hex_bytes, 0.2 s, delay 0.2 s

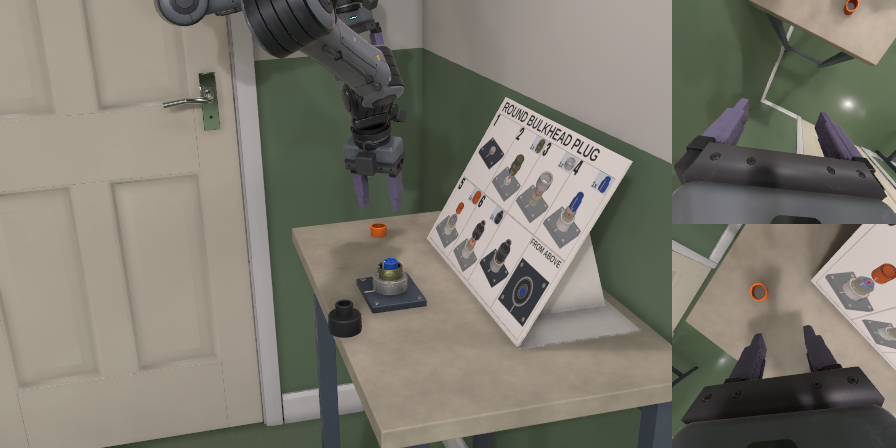R 59 482 1336, 10 97 20, 90 0 -43, 54. L 40 307 1695, 21 98 -7, -88 16 -44, 94. Base. Camera 584, -2 37 93, 100 4 0

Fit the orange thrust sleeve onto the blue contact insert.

89F74F9367CF84E8AB6D7800800800800800800000800800800
